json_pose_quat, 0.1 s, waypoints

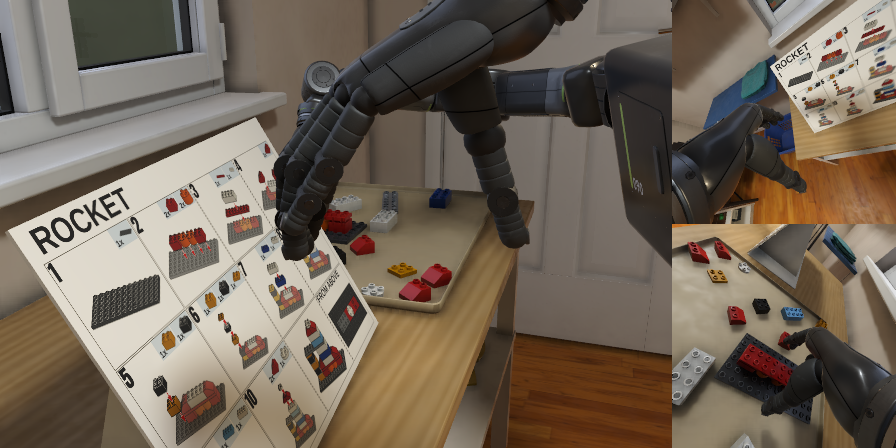R 560 -347 52, -4 1 -100, 29 96 0, 96, tips 16 -11 123, 23 106 124, 6 105 125, -10 40 66, -21 39 59. L 399 422 279, 0 0 -100, -100 0 0, 96, tips 15 12 123, 21 -106 124, 4 -106 125, -13 -107 122, -28 -104 102. Base. Camera 400 788 406, 10 -94 -32, -99 -10 -3
{"right": {"position": [0.560, -0.347, 0.052], "rotation": [0.022, -0.148, -0.989, -0.001], "gripper": 0.096, "thumb": [0.016, -0.011, 0.123], "index": [0.023, 0.106, 0.124], "middle": [0.006, 0.105, 0.125], "ring": [-0.010, 0.040, 0.066], "little": [-0.021, 0.039, 0.059]}, "left": {"position": [0.399, 0.422, 0.279], "rotation": [0.001, 0.707, -0.707, -0.001], "gripper": 0.096, "thumb": [0.015, 0.012, 0.123], "index": [0.021, -0.106, 0.124], "middle": [0.004, -0.106, 0.125], "ring": [-0.013, -0.107, 0.122], "little": [-0.028, -0.104, 0.102]}, "base": [0.000, 0.000, 0.000]}

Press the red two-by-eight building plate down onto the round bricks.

{"right": {"position": [0.560, -0.347, 0.053], "thumb": [0.015, -0.008, 0.123], "index": [0.024, 0.104, 0.125], "middle": [0.006, 0.104, 0.125], "ring": [-0.010, 0.040, 0.065], "little": [-0.022, 0.039, 0.058]}, "left": {"rotation": [0.000, 0.707, -0.707, -0.001]}}
